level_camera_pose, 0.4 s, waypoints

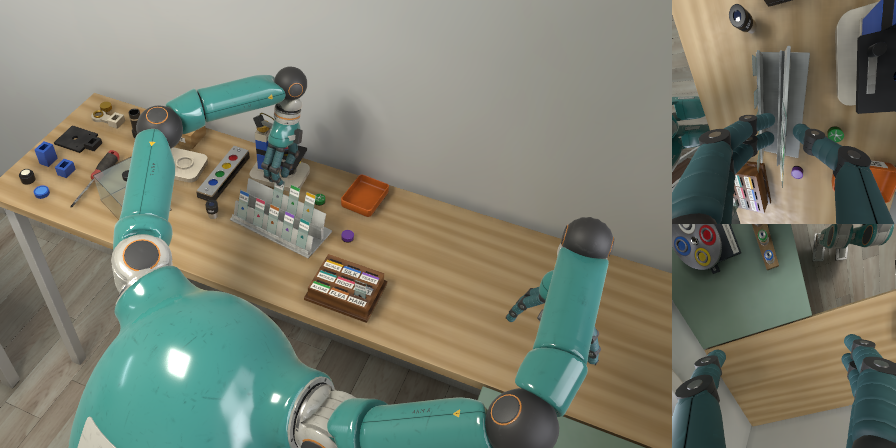R 377 1060 746, 0 100 0, -77 0 63, 126, tips 0 -75 146, 12 74 147, -12 74 147. L -122 1213 1301, -13 97 -20, 53 24 82, 20, tips 0 19 145, 12 -18 146, -12 -18 146. Base. Camera 2140, 1 73 69, 100 -1 0
R594765436500600500423500563126t500500500i500500500m500500500 L470803575487597480553524582020t500500500i500500500m500500500 B500500500

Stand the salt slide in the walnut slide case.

L469807575485596477552528581008t500494500i500506500m500506500
